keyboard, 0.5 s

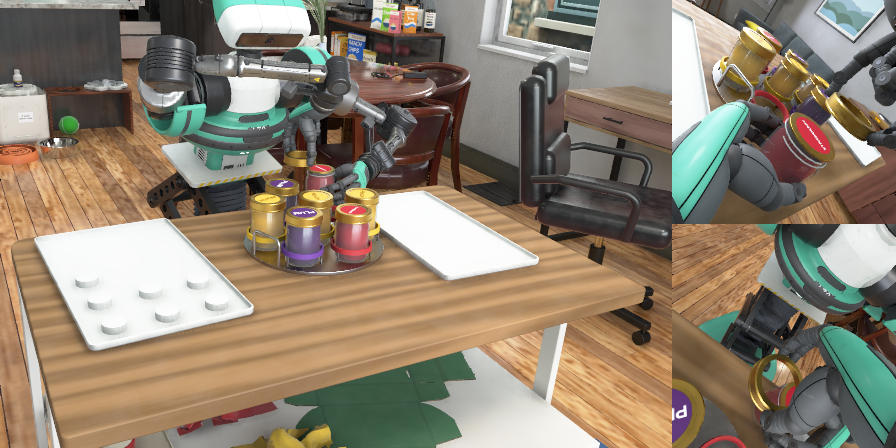R -53 441 1493, -1 100 1, -55 -2 83, 66, tips 15 7 124, 24 87 125, 7 87 125, -10 43 56, -22 42 51. L -4 526 1533, -91 26 -32, -33 2 94, 59, tips 15 -11 124, 21 -85 126, 4 -86 125, -13 -85 121, -28 -81 109. Base. Camera 580, 2 37 93, 100 -6 0

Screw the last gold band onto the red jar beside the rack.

R> d38 w32 q12 x15 L> x15
